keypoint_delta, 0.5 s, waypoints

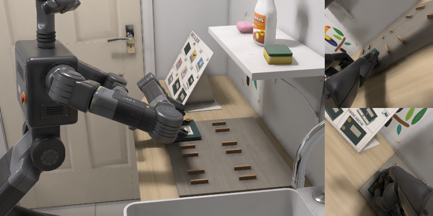R 20 758 1585, -1 100 1, 92 1 39, 9, tips 17 29 107, 18 63 108, 6 44 64, -10 41 57, -22 41 51. L -26 792 1455, 21 98 5, -95 22 -23, 30, tips 56 -104 74, 26 -144 96, 4 -154 101, -18 -145 97, -40 -123 85. Base. Camera 1560, -1 40 92, 100 3 0

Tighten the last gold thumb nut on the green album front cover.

R497501502509500510495499485t503520488i505478485m500500499r500501499l500501500 L505508502498498501470509494t500501500i500500500m501525520r500500500l500500500 B500500500
